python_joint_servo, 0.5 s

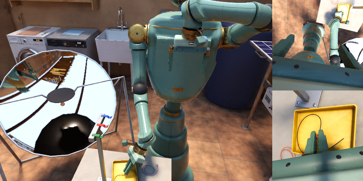R joints 18 -4 -16 55 124 68 80, 490 -231 812, 43 -43 -79, -86 -47 -22, 7. L joints 122 9 -94 82 -100 116 -146, 412 -3 1369, 0 0 -100, 0 -100 0, 110. Torso joints 504. Camera 1101 -90 1688, -84 -13 -53, -15 99 0
right.servo_j([0.317, -0.064, -0.279, 0.956, 2.157, 1.185, 1.400])
right.gripper.move(0.007)
left.servo_j([2.123, 0.158, -1.647, 1.425, -1.739, 2.032, -2.552])
left.gripper.move(0.110)
torso.move(0.504)

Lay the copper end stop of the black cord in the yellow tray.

right.servo_j([0.322, -0.067, -0.277, 0.930, 2.157, 1.164, 1.420])
right.gripper.move(0.018)
